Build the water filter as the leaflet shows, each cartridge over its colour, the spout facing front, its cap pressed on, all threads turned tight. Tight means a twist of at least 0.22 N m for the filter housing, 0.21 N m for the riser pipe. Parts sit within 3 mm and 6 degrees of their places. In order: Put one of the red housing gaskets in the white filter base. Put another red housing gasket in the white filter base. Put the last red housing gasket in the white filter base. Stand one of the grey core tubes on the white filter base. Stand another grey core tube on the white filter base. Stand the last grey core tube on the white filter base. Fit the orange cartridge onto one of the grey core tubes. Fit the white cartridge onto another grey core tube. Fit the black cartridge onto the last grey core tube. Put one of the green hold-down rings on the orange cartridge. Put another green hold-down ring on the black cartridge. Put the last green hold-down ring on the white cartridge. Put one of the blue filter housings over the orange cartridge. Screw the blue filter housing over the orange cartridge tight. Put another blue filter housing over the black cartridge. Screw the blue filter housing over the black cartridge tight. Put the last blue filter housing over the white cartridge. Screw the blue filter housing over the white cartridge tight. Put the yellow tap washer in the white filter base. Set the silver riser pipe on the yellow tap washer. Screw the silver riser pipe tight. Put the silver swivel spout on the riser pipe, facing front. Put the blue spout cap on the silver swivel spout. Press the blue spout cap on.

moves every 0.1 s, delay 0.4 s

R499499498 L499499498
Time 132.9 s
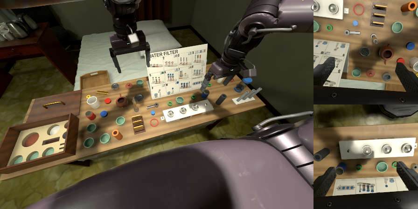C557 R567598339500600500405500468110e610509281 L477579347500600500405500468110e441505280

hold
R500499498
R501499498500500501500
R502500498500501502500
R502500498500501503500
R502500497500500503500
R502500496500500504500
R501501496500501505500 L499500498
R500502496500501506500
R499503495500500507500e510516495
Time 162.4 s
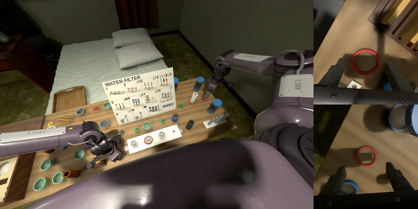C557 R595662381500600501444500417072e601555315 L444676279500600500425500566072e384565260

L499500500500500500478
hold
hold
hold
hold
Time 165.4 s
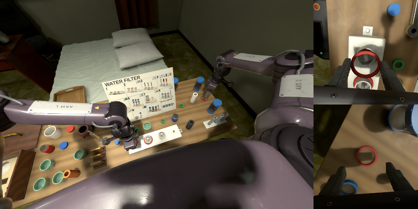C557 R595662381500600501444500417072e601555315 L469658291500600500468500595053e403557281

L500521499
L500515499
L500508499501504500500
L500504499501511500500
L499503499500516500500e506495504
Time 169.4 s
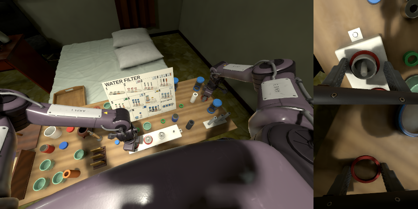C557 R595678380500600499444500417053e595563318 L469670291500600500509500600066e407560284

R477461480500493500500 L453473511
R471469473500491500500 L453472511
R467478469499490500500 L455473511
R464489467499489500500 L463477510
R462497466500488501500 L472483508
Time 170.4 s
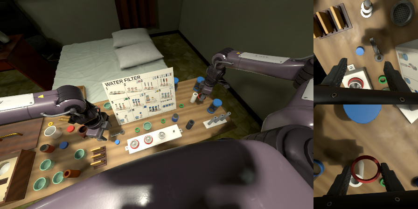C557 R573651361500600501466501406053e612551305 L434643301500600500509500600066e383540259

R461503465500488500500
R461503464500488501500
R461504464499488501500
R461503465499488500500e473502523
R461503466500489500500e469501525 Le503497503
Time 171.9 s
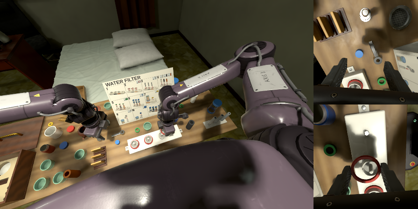C557 R512657306500600500531500405053e572557330 L434643301500600500509500600066e384539259

hold
hold
R501511500
R501522500
R501519499
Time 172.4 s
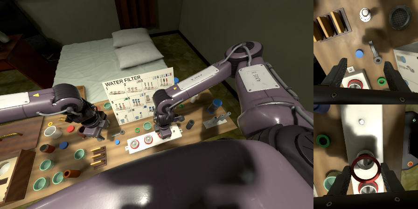C557 R510658304500600500532500405053e571557330 L434643301500600500509500600066e384539259

R501511499500498500500
R500506499500492501500
R500503499500485500500
R501502499500482500500
R500501499500482500500
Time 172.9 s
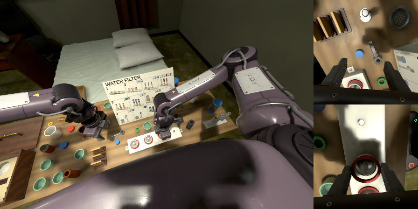C557 R510665304500600500532500405053e570562330 L434643301500600500509500600066e384539259

R500501500500482500500e495494502
R501503500500483500500
R501508499501490500500
R500511499
R501508499
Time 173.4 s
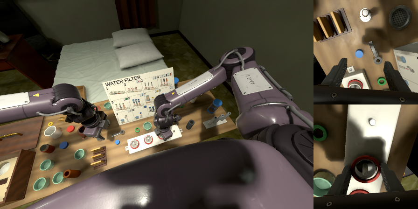C557 R510667304500600500558500419053e568561330 L434643301500600500509500600066e384539259

hold
hold
R501500499500500500513 L495495496500497500500
R501498499 L487489492500493500500
R500488499 L477483487500489500500
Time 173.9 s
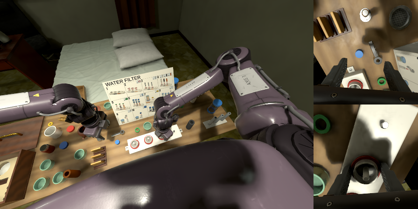C557 R510671304500600501568500427053e567562330 L434643301500600500509500600066e384539259

R502476501 L470480482500485500500
R514474509500502500500 L464484478500482500500
R528477517500505500500 L463491477500481500500
R537478523500506500500 L470496482500484500500
R540477526500506500500e548480480 L479498487500489501500
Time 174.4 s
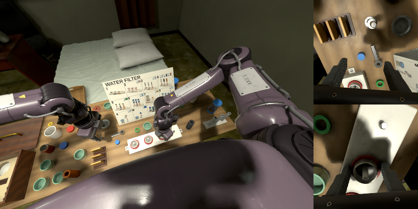C557 R510667304500600500568500427066e569559330 L426638297500600500497500600066e378538246

R541478527500506500500e548481474 L489499493499494501500
R540479527500506500500e544487471 Le500499501
R541481527500506500500e539491470
R542483528500506500500e533495470
R542488527500507500500
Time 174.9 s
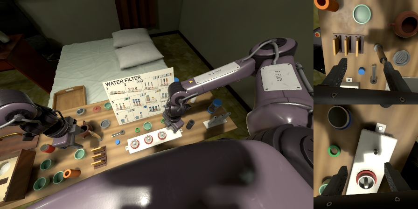C557 R526654316500600501561500421066e594549321 L411635288500600501469500595066e374542228

R543492527500507500500
R544494529500507499500
R543495529500507499500
R543496529500506499500
R543497529501506500500
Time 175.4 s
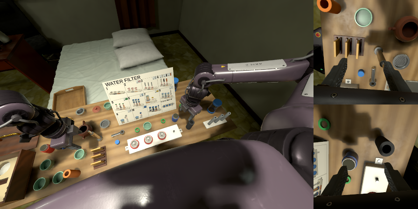C557 R549645332499600500551500414066e613548304 L410634287500600500468500595066e373542229

R543499528501507500500
R542500527500507499500
R535499523500506499500
R526499517501504500500
R513499508501502500500
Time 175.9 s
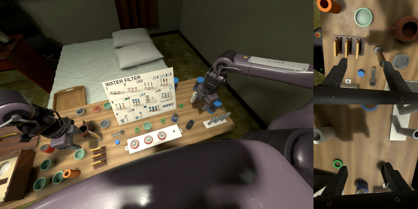C557 R573643348499600500539500408066e619550295 L410634287500600500468500595066e373542229

R504499502
hold
hold
hold
hold
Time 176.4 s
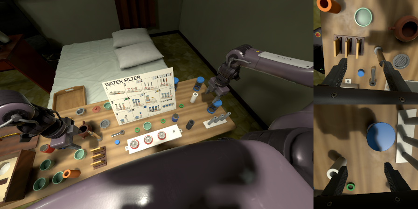C557 R587644358499600500532500405066e618550295 L410634287500600500468500595066e373542228

B496499500
B485495500
B470491500
B457487500
B450485500
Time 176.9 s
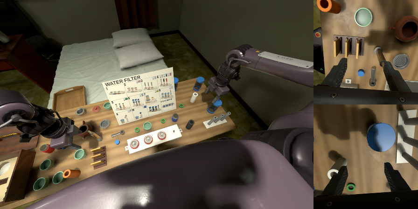C557 R587644358500600500532500405066e619550295 L410634287500600500468500595066e373542228

B450485500
B457487500
B469490500
B484495500
hold
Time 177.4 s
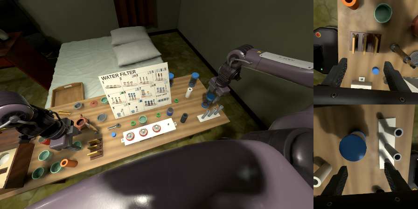C557 R587643357500600501532501405066e620550293 L410634287500600500468500595066e375542226

hold
hold
hold
L503497495501500500500
hold
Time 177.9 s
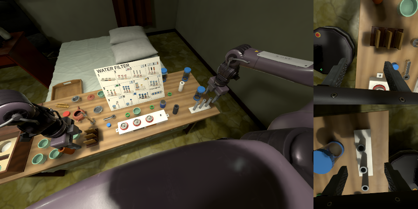C557 R586644359500600500532500405066e617550297 L409635288500600500468500595066e372542230

hold
hold
hold
R501499500500500500470 L498500499
R508499502 L493503497
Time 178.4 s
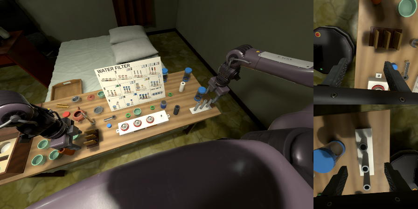C557 R587644358500600500532500405066e618550296 L410634287500600500468500595066e373542229

R515500505 L485506495500500500487
R519502507 L474512493
R520503508 L464516493
R512501505 L459519492
R503499501 L459519492
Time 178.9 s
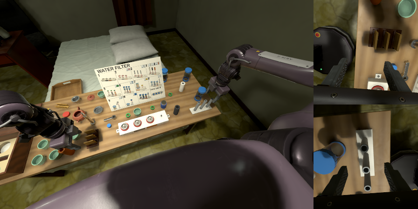C557 R589644359500600500532500405066e618550296 L408635287500600500468500595066e373543226

R500499499 L459518491
L460517491
Re499500503 L468514493e500509493
R500499499 L478510495
L488505497
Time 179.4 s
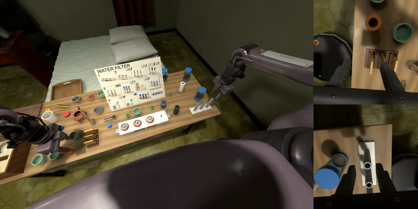C557 R596645362500600500532500405036e618550296 L390644284500600500468501595053e372548218

hold
hold
hold
hold
hold
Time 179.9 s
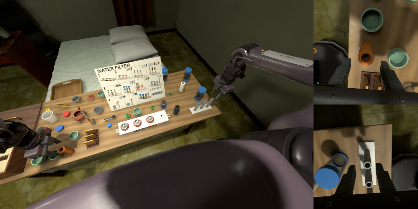C557 R596645362500600500532500405036e618550296 L375650281500600500468500595053e373551213

hold
L501500499
hold
hold
hold
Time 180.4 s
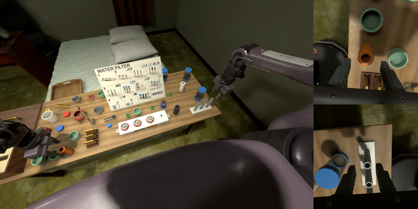C557 R596645362500600500532500405036e618550296 L375650281500600500468500595053e373551213

R497507497
R495516495 L500499499
R497525496
R500529498
R500522499
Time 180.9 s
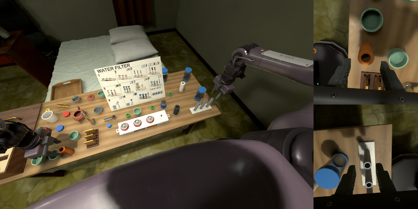C557 R596645362500600500532500405036e618550297 L375650281500600500468500595053e373551214

R500511499
R500503499
hold
R500499499
R500499499500500500478
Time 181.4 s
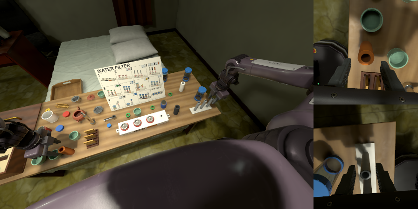C557 R594657361500600500532500405036e616552299 L375650281500600500468500595053e373551213

hold
hold
hold
hold
hold
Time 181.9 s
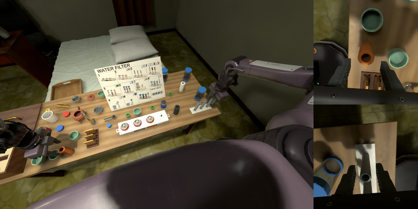C557 R595658361500600500532500405036e616552300 L375650281500600500468500595053e373551214

hold
R500499499500500500494
hold
hold
R500491499
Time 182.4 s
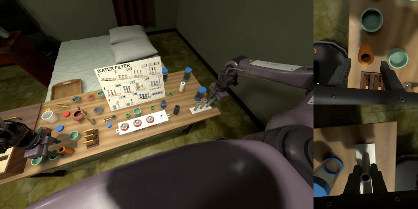C557 R595658361500600500532500405017e616552300 L375650281500600500468500595053e373551213

R500482499
R500473499
R499466498500500499500
R493459497
R487456495
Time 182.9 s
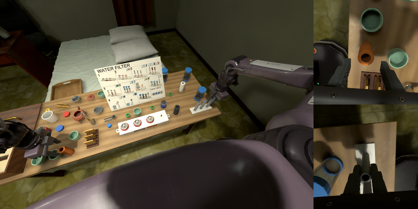C557 R594655361500600500532500405017e617552298 L375650281500600500468500595053e373551213

R482463494
R480473493
R478478493e496489505
R469485491e494485508
R458494487e491486513
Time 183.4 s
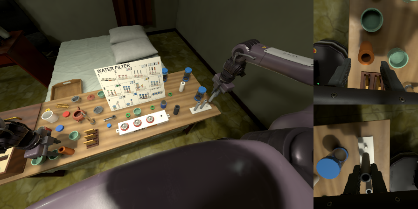C557 R590635360501600501532500405017e619550295 L375650281500600500468500595053e373551214

R451499485e488489517
R449500485e485488520
R450502485
R451505485
R451507485
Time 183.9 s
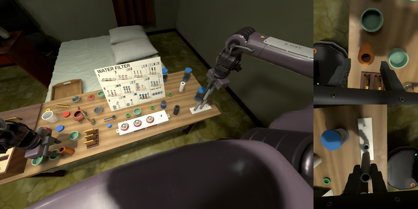C557 R573628355501600500532500405017e616544299 L375651281500600500468500595053e373551214

R451508485
R451508486e469494527
R451508486e464494527
R452508485e463496525
R452508485e461499523
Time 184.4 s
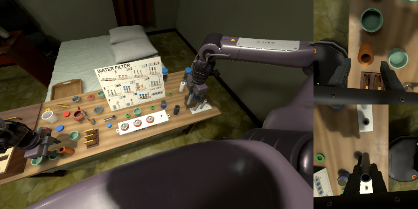C557 R545630347501600500532500405017e604540313 L375650281500600500468500595053e373551214

R452508486e458501521
R452508486
R452508486
R452508486
R460507488
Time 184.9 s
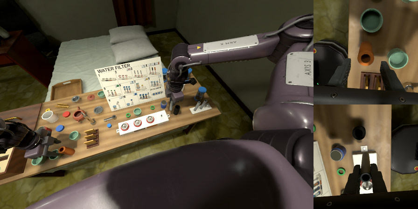C557 R518635339501600500532500405017e582538326 L376651281500600500468500595053e373551213

R470505491
R484502494e482501502
R495500497e494498501
hold
hold
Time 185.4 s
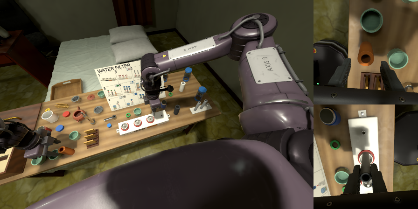C557 R494640332501600500532500405017e560542332 L376651281500600500468500595053e374551213

hold
hold
R502499500
hold
hold
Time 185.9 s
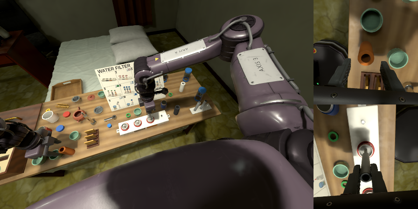C557 R491641331500600500532500405017e558542332 L376651281500600500468500595053e373551214

hold
hold
R501504499
R501508499
R501509499500500501500
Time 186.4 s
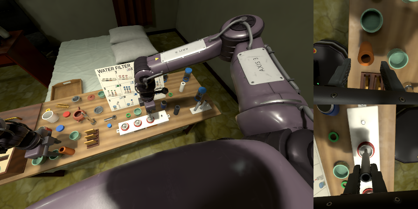C557 R491641331501600500532500405017e558542332 L376651281500600500468500595053e373551214

R501508499
R501508499
R501509499
R502514499
R502519499
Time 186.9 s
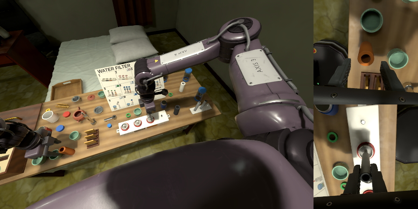C557 R491644331500600500532500405017e558544332 L376651281500600500468500595053e373551214

R501516500
R501510500
hold
hold
hold
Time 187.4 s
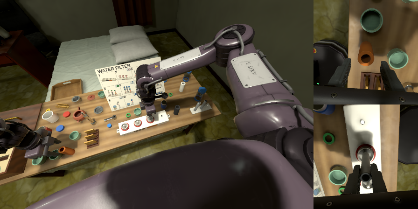C557 R491652331500600500532500405017e557549332 L376651281500600500468500595053e373551214

hold
R501501499500500500513
hold
hold
hold
